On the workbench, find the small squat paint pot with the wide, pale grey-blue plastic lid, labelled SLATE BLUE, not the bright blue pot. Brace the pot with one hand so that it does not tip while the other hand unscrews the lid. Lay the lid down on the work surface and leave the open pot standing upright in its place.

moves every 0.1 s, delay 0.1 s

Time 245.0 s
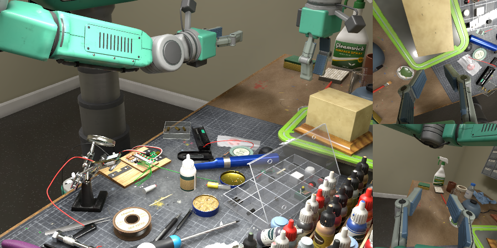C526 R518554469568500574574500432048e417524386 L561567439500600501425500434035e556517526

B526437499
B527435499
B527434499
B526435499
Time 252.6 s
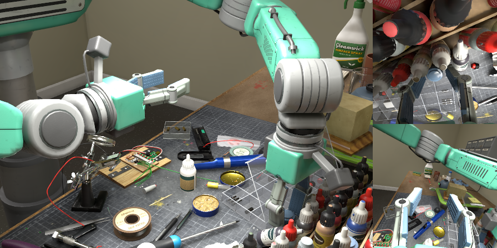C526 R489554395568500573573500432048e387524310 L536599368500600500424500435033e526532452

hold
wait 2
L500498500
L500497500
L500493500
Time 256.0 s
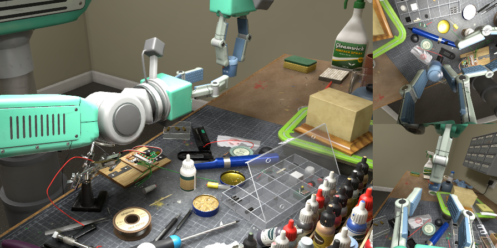C526 R506559413568500573573500432048e405535324 L516553424500600500424500435029e542510503

R514499519
R516499520
R516498519
R513498516
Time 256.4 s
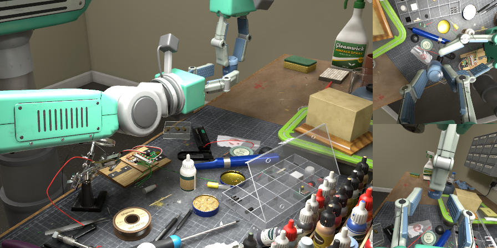C526 R512560420568500573573500432048e411536330 L516553424500600500424500435029e542511503

R508498511
R503498505
hold
hold
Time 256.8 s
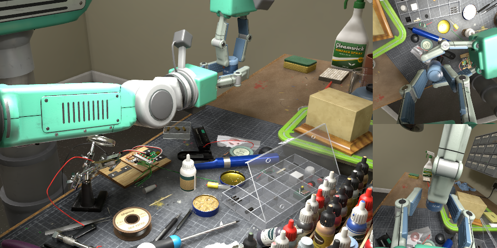C526 R517559425568500573573500432048e415537335 L517553424500600500424500435029e542511503

R498499500500500500460
R498499500500500500460
R498498500500500500460
R498498500500500500460
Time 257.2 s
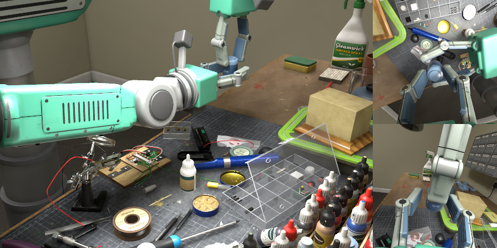C526 R517560425568500573573500432039e415537335 L516553424500600500424500435029e542510503

R499498500500500500472
hold
hold
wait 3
L498499500500490500500
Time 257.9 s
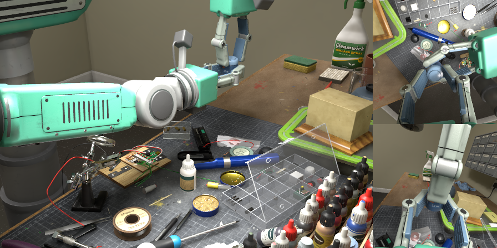C526 R517559425568500573573500432023e415537335 L517553424500600500424500435029e542510503

L498498500500479500500e500502500
L499498500500466500500
L499499500500456500500e500503500
L499498500500448499500
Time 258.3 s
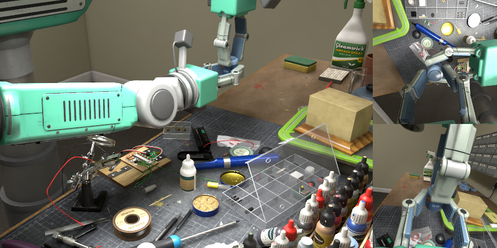C526 R517560425567500574574500433023e416536334 L516553424500600500445500417029e542510503

L498498500500444500500e500500500
L498498500500443500500
Re502498502 L498499500500443500500e500501500
L498498500500443500500
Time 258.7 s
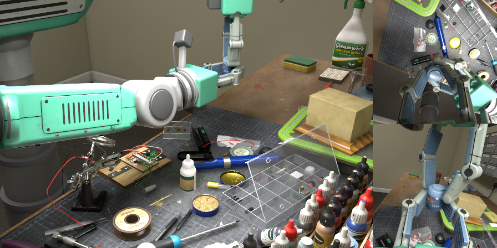C526 R517560425568500573573500432023e415538334 L517553424500600500520500402029e542510503

L498498500500442500500e500502500
L498499500500442500500
L498499500500443500500e500501501
L498498500500443500500
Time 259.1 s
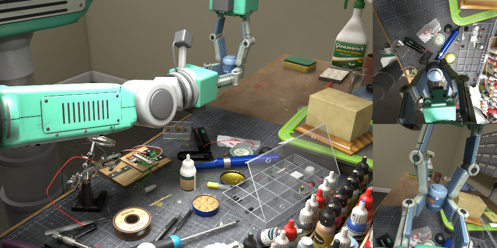C526 R517560425568501573573500432023e415538334 L516553424500600500586500449029e542510503

R498498501 L498498500500443500500e500501500
L498498500500442500500
L498498499500442500500e500502501
L498498499499443500500
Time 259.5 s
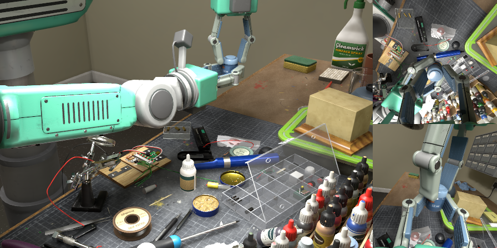C526 R517560425568500573573500432023e415538334 L516552424500600501595500530029e542509503

L498499499499443500500e500500501
L498498500500442500500e500500501
L498498500500442500500e500500499
L499498499500442500500e500500499
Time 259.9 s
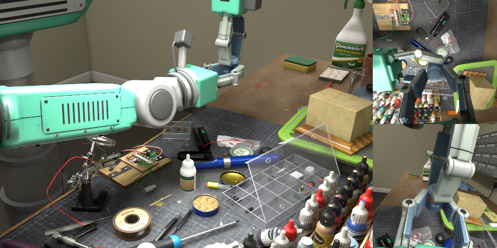C526 R517559425568500573573500432023e415538334 L516552424500600500542500591029e542508504

L499499499500443500500
L499498499500443500500e500499499
L499498500500445499500
L498498500500456499500e501503500
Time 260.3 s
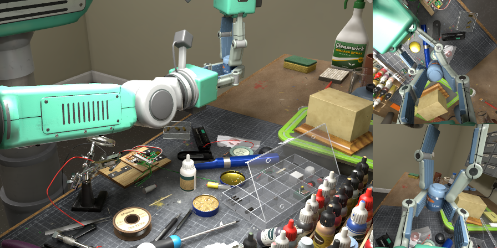C526 R517559425568500573573500432023e415538334 L516552424499600500460500592029e542508503

L498498500500470500500
L499496500500485500500
L499493499500495500500
L498490500
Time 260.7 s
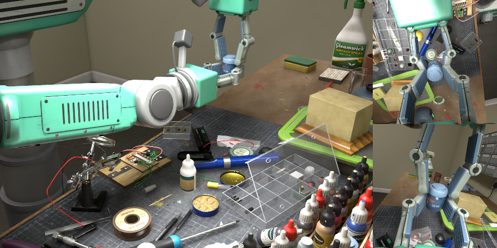C526 R517559425568500573573500432023e415538334 L516552424500600500423500564029e542508503

L498488500
L499490500
L499495500500500500500
hold
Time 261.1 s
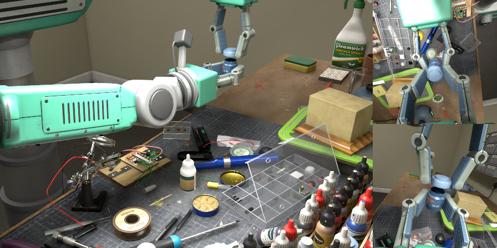C526 R517559425568500573573500432023e415538334 L516549424500600500423500563029e542506503

hold
L498499500
hold
hold
L498499499
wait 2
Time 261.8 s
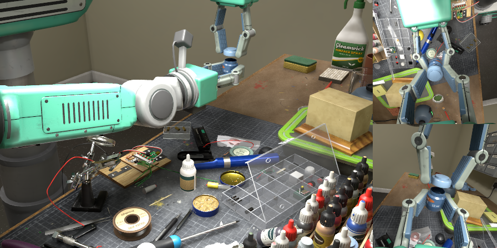C526 R517559425568500573573500432023e415538334 L516549424500600500423500563029e542506503

hold
L500500511500507500500
L503502522500515500500
L506504533500523500500e497508536
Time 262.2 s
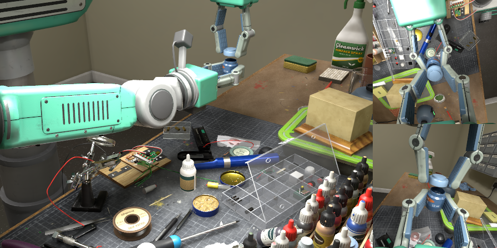C526 R517559425568500573573500432023e415538334 L517549426500600500427500568029e541506505

L507506538500528500500
L508510538500530500500
L507514535500530500500
L506517531501530500500
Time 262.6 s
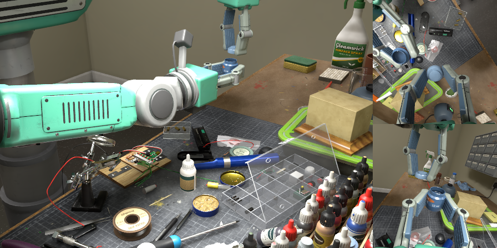C526 R517559425568500573573500432023e415537335 L520553442499600499460500592029e539508522

L505521528501530499500
L505530527500528499500e487510530
L504538525500526500500e487512528
L503544520500524500500e489513521
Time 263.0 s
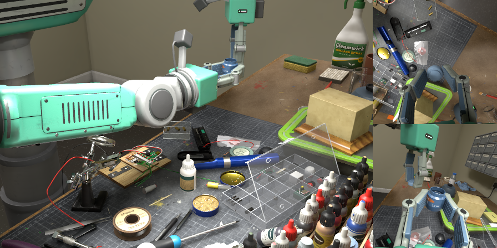C526 R517560425568500573573500432023e415538334 L523565454500600500501500600029e534510536

L502547513500523500500
L500549509500521500500
L500549507500520499500
L500545506500518499500
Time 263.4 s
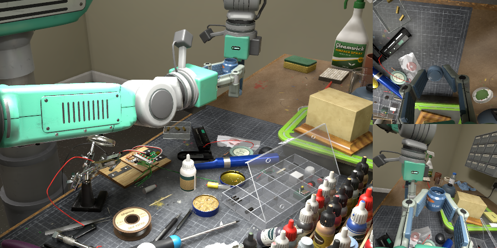C526 R517559425568500573573500432023e415538334 L524586459499600501533500594029e530515542

L499541505499514500500
L499532502499508500500
L499522500
L499512500
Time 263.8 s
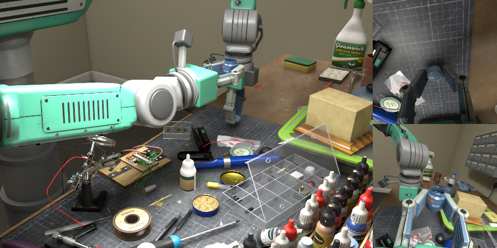C526 R517559425568500573573500432023e415538334 L524603461499600500549500587029e530520541

L499505500500500499510
L499501500500500499508
hold
hold
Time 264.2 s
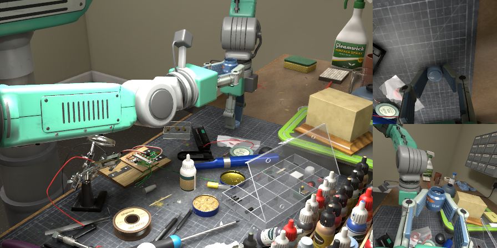C526 R517559425568500573573500432023e415538334 L525605461500600500549500587029e531521540

hold
hold
hold
hold
L499492500
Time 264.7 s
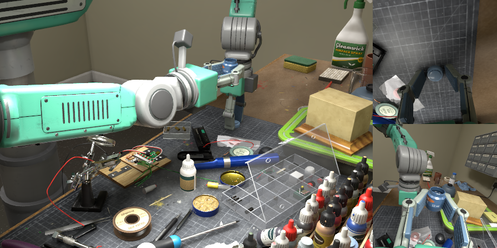C526 R517559425568500573573500432023e415538334 L525605461500600500549500587038e531521540

L498482499e498499505
L498465496500502500500
L497452494500504500500
L497444491500505500500
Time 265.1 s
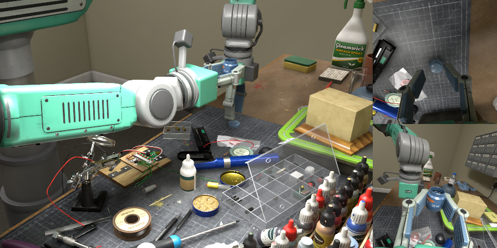C526 R517559425568500573573500432023e415537334 L524596460500600500550500586038e530520541

L496443490501505500500
L497442490501505500500
L497443489500505500500
L495444487500505500500e507488487
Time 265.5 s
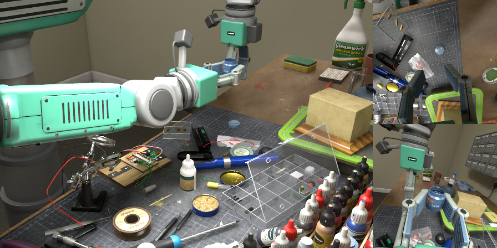C526 R517559425568500573573500432023e415537334 L524572456500600500556500583038e531513540

L494446483500506500500e509491479
L492452472501508501500
L490461461501509501500
L488476451500510500500
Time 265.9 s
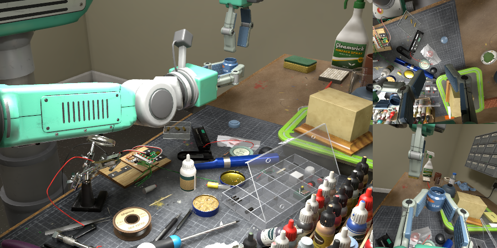C526 R517559425568500573573500432023e415538334 L521551447500600500564500577038e535508532

L487488448500511500500e513497443
L488496455500509500500e508501449
L490499465500507500500e504501462
L494500481e502501482
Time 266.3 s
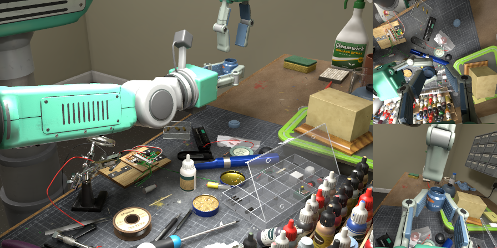C526 R517559425568500573573500432023e415538334 L517547427499600501574500567038e541506508

L497499494e501502496
hold
L499499501
hold
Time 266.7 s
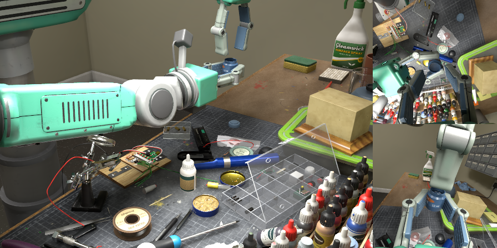C526 R517559425568500573573500432023e415537335 L517548424500600501576500566038e542506503

hold
hold
L499497500
hold
hold
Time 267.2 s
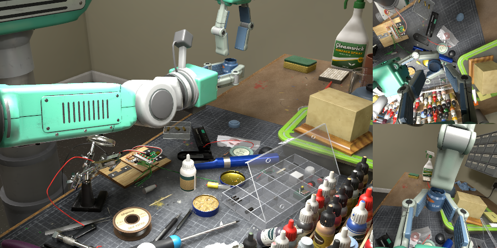C526 R517559425568500573573500432023e415537335 L517547424500600501575500566038e542506503

hold
L498504500
L497509500
L497511500
L498510500
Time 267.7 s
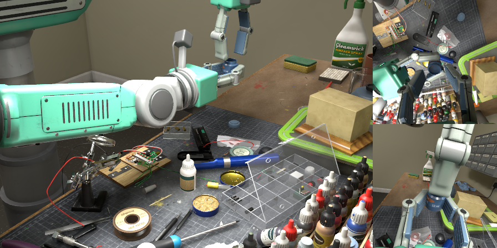C526 R517559425568500573573500432023e415537335 L516550424499600501576500566038e542506503

L498507500
hold
hold
L499498500500500499462
hold
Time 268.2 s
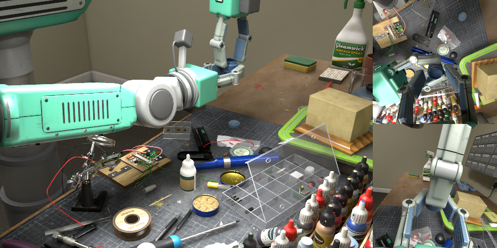C526 R517559425568500573573500432023e415537335 L516553424500600501575500566038e542508503

L499499500
hold
hold
hold
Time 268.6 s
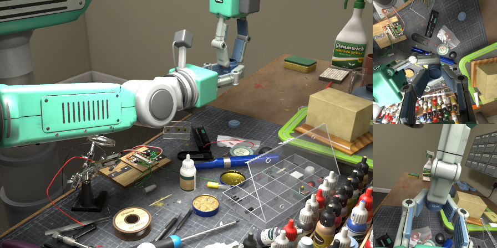C526 R517559425568500573573500432023e415537335 L516553424500600501576499566024e542508503

hold
hold
R498498500500500499525
hold
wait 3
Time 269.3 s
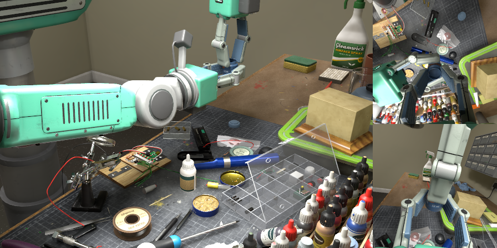C526 R517559425568500573573500432036e415537335 L516553424500600501576499566024e542508503

hold
R495498497
R489498491
R482499483 L500498494
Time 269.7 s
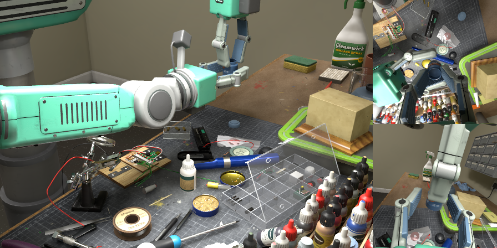C526 R516559424568500573573500432048e415537334 L517553424500600501576499566024e542508503

R477499477 L504499482e501504485
R474498474500500500500 L508500468500500500500e500506471
R473498473 L512500457e499504463
R475497476 L514500451e497500459
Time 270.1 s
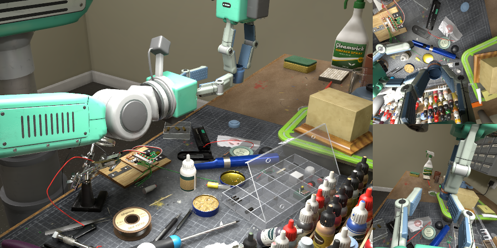C526 R507559414569500573573500431048e406537326 L520554415500600501575500566024e542509497

R479498480 L514500450e495499458
R486499488 L515501451e492500456
L516501451e490500456
R498498500 L516501451e487500455
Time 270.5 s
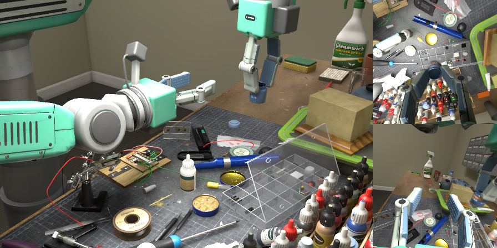C526 R500559406568500573573500432048e398534319 L526555394499600501575500566024e540508479

L515501451e484500454
L514506453e481503455
L512516458e480507459
L508528470e483514469
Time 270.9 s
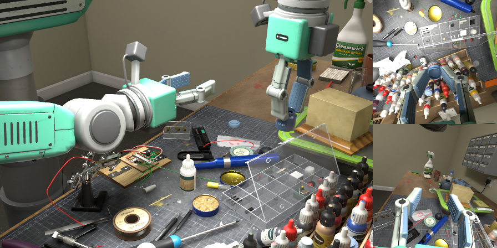C526 R500559407568500573573500432048e398534319 L533557373499600501575500566024e533508460

L504537486e490520485
L501539497
L499537502
L499529501
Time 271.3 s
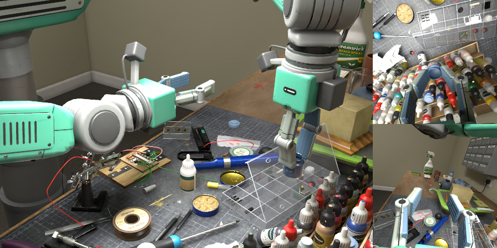C526 R500559406568500573573500432048e398533319 L535573367500600501575500566024e529515452

L499523501
L499514501
L499506501
hold
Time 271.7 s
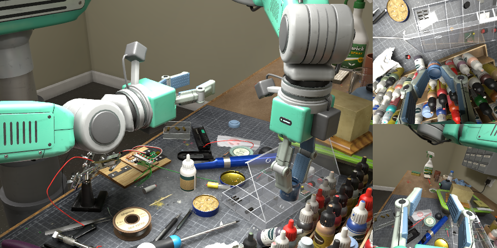C526 R500559406568500573573500432048e398533319 L535582368500600501575500566024e528519452

hold
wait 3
L499497502e499505499
hold
hold
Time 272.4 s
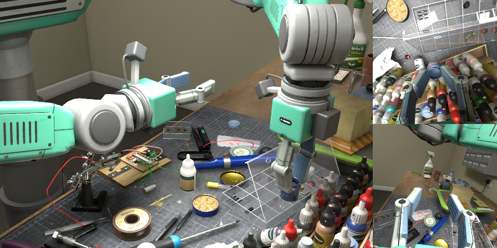C526 R500560406568500573573500432048e398533319 L535582368500600500575500566024e529520452

hold
hold
L498505500
L498513500
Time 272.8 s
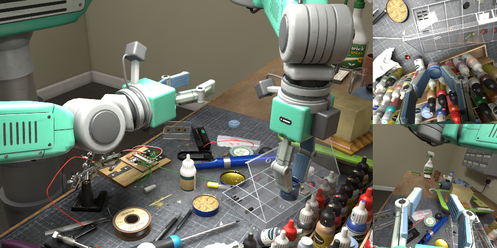C526 R500559406568500573573500432048e398534318 L535582368500600500575500566024e529521452

L498520500
L499523501
L499523500
L498521500e493516496
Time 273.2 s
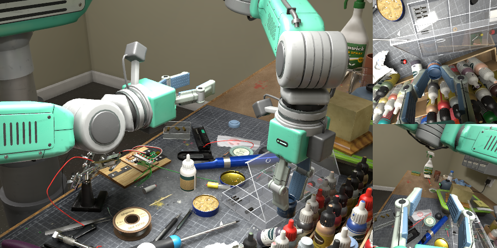C526 R500559406568500573573500432048e398534319 L535591368500600501575500566024e527524452

L498517500e494513496
L499513501e495509497
L499507501
L499503501499500500510
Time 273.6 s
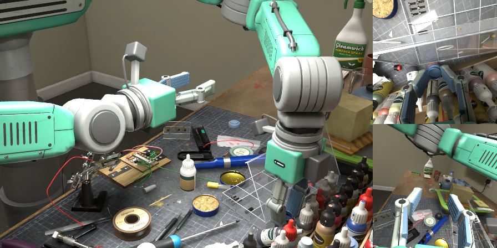C526 R500559406568500573573500432048e398534319 L535599368500600501575500566024e526529451

L499500501500500500506
L499499501500500500500
hold
hold
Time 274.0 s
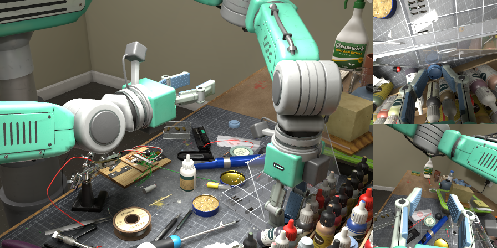C526 R500559406568500573573500432048e398534319 L535600367500600500576500566034e526529451

hold
hold
hold
L499494501
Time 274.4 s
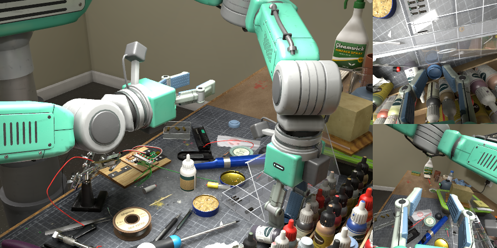C526 R500559406568500573573500432048e398534319 L535600367500600500576500566030e526529451

L499487501
L499472501
L499458500e504482500
L499448500e504479500
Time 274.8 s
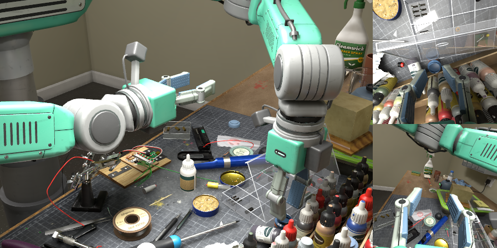C526 R500559406568500573573500432048e398534319 L535592368500600500575500566030e527526452

L499446501e503478500
L498445505e505475503
Re503497500 L496448510e505475506
L492458524e511483518
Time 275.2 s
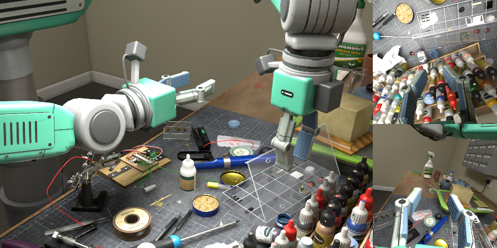C526 R500560406568500573573500432048e398534319 L535570369500600500575500566030e530516454

L489467536500500500540
L489481540500500500540
L490489533501500501540
L494495519501500501540
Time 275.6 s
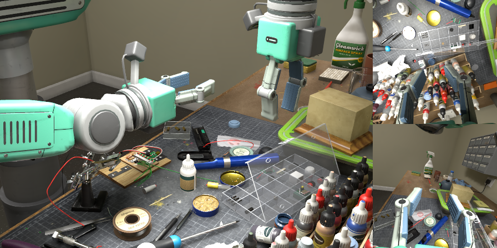C526 R500559407568500573573500432048e398533319 L531558382501600499576500566045e536510466

hold
hold
hold
hold
